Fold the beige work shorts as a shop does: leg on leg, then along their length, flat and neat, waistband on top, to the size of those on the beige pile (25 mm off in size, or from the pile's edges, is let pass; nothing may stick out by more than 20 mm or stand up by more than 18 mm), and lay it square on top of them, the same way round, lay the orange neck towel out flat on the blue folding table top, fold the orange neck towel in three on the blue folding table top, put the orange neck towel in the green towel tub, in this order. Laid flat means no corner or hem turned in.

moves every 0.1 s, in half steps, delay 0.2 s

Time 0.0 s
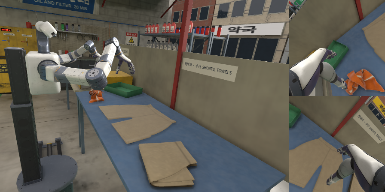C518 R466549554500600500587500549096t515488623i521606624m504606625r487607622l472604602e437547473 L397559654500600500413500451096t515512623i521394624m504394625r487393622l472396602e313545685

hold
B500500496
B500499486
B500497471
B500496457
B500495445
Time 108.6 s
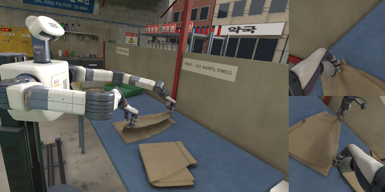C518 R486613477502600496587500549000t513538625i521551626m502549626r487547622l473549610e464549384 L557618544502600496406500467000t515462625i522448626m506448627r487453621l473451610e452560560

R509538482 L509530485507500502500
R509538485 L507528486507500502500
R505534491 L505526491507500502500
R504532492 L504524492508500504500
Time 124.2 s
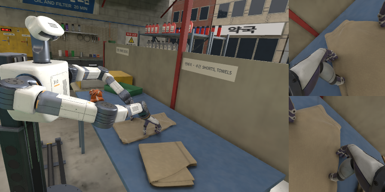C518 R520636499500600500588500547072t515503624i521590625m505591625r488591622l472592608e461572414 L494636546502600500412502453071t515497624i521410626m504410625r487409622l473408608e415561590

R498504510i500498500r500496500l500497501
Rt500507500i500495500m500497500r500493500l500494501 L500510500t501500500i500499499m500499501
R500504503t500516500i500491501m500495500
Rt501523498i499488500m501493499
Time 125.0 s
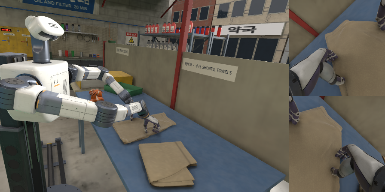C518 R519636501500600500588500547044t516522624i520578625m504584625r488583622l472585609e461571416 L494636546502600501412502453072t515497624i521409625m504410625r487409622l473408608e415561590

R503504500r500494500l500494500 L500508500i500501500
R501508502i500499500m500498500r500496500l500496500
R501510502i500498500m500498500l500497500
Rt500499500r500498500
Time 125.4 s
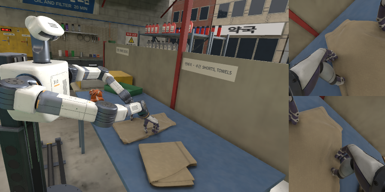C518 R519636501500600500588500547038t515521624i521573625m504575625r488570622l472572609e461572416 L494636546501600501412501453072t515497624i521410626m504410625r487409622l473408608e415561590

Lt500499500m501498500
R500510500m500498500r500499500l500499500
hold
Rt500499500r500499500
Li501500499m500499501
L500510500
hold
L500508500
hold
Li499500501
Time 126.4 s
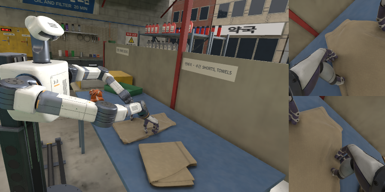C518 R519636501500600500588500547038t515520624i520572625m504574625r488567622l472569609e461572416 L494636546501600500412501452072t515496624i522410625m504410625r487409622l473408608e415561590

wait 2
Lm500499501
Rt501507500i500495500m500497500 Lt500495500i500504500m500505500r500505500l500505501
Rt502520496i500489498m500493499 Ll500505501
Rt503532490i500482495m500490498l500499500 Lt500495500i500504500m500505500r500505500l500504500
Rt503533487i500481494m500489497r500497500l500496500 L500510500t500495500i500505500m500505500r500505500
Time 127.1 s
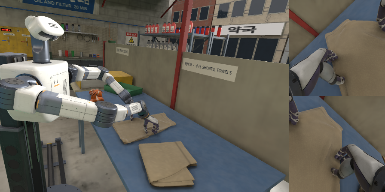C518 R519636501500600500588500547033t515523624i520570625m504572625r488567622l472569609e461572416 L494636546501600500412501453068t515494624i521411625m504411625r487412622l473413610e415561590

R502508499t502523490i500484495m500490498r500495500l500494500 Lt500495500r500505500
R502508499i499485496m500492499r500494500l500495500 Lt500495500i500505500m500505501r500505500l499497498
Rt502518492i499484495m500492499r500495500l500495500 Lt500495500i500505500m500505501r500505500l499497498
Rt503519491i499483494m500492498r500496500l500496500 Lt500495500i500505500r500505500l499497498
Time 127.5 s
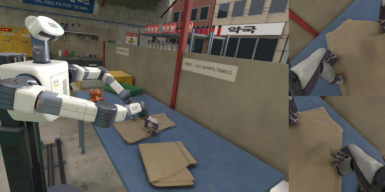C518 R519637501500600500588500547003t516543619i521561623m504562623r488563622l472565609e461572416 L495636546501600500412501453060t515490624i521415625m504414624r488418622l474417611e415561590

Rt503521490i499482493m501491497r500496500l500496500 Lt500495500i500505500m500505500r500505500l499492498
Ri499481493r500496500l501497500 Lt500496500i500505500m500505500r500505500
Rt503522489m500491497 Lt500496500i500505500r500505500
Ri500480493m500491497r500498500l500498500 Lt500496500i500505500m500500501r500505500
